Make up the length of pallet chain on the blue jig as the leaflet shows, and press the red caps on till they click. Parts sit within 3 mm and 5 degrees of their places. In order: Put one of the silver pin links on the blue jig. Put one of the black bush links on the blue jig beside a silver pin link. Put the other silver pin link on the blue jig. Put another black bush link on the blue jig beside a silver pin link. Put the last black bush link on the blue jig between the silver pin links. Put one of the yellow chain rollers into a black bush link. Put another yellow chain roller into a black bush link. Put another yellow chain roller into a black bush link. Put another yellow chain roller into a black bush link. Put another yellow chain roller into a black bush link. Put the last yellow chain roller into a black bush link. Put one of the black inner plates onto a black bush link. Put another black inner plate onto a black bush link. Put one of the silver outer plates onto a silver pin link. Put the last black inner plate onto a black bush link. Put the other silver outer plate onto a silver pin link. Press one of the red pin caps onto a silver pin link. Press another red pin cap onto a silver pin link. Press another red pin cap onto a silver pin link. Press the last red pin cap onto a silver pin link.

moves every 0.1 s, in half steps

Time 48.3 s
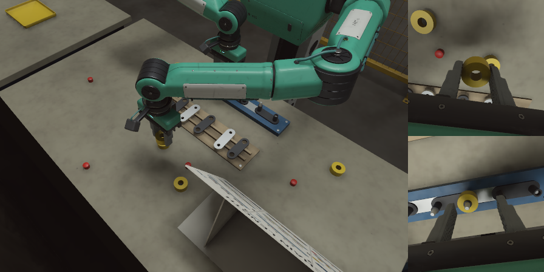C553 R517665436500600500427500568059e445585485 L477663372499600500426499568038e567600367

R386472498 L596494584e570480463
R384482498 L594498584e564490470
R383486496 L596500584
R385486496 L598498581
R398496497 L598500583500502498500
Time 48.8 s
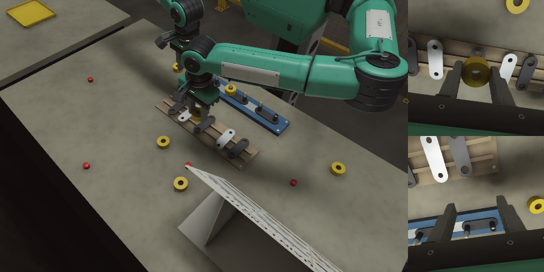C553 R487661435500600500427500568059e434584507 L501663393499600500426499568038e585596359

R412502498 L596500584
R436510498 L598500583
R458516499 L598500583e534492492
R482512499 L596502584
L594506582
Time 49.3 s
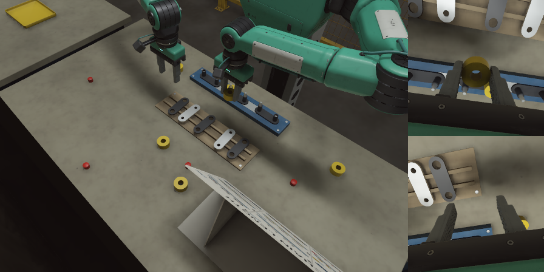C553 R474664434500600500427500568059e431588515 L525663414499600499427500568038e595594356

L581514569
R502498500 L566522558
L547530541
L526532524
L513522511
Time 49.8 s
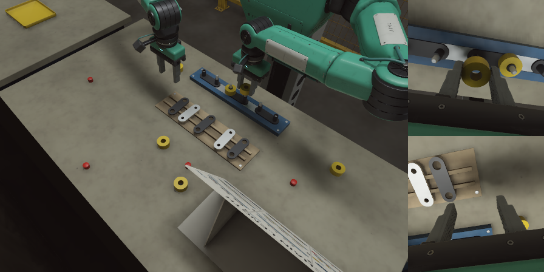C553 R474664434500600500427500568059e431588515 L538669425500600500427500568038e596598355

hold
hold
hold
L502508502
L502518504
L502522504e496512500
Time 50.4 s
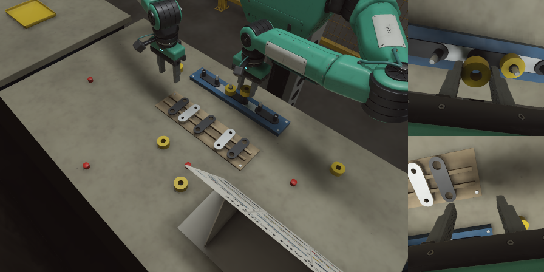C553 R474664434500600500427500568059e431588515 L538672426500600500427500568038e595600355

Re502496496 L502518502e496506500
L500514500
L502510502
L502506502
hold
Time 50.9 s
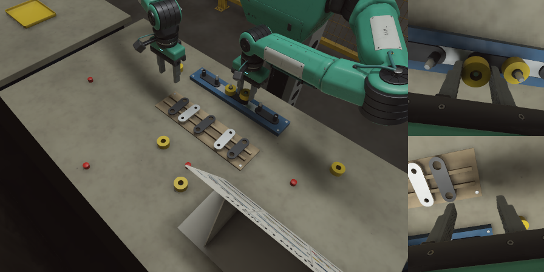C553 R474664434500600500427500568059e431587515 L538676426500600500427500568038e595602356

hold
hold
R501502482 L502512502
R499506458 L502522502
R499512428 L502526500
